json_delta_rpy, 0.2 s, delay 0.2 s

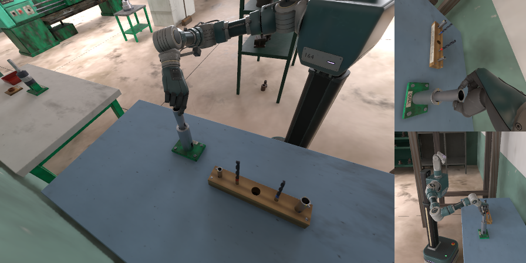R 598 -187 1019, 33 -4 -94, 21 98 3, 14, tips 14 27 124, 15 68 125, 7 45 62, -10 43 55, -22 42 50. Base. Camera 788 265 1431, -32 -58 -75, -79 60 -13

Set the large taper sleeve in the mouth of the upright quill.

{"arm": {"position": {"x": -0.8, "y": 1.1, "z": 13.5}, "rotation": {"roll": -1.5, "pitch": -4.5, "yaw": 0.0}, "grip": 0.19, "thumb": {"thumb_x": -0.8, "thumb_y": -2.3, "thumb_z": 0.3}, "index": {"index_x": -0.3, "index_y": 2.7, "index_z": 0.2}}}
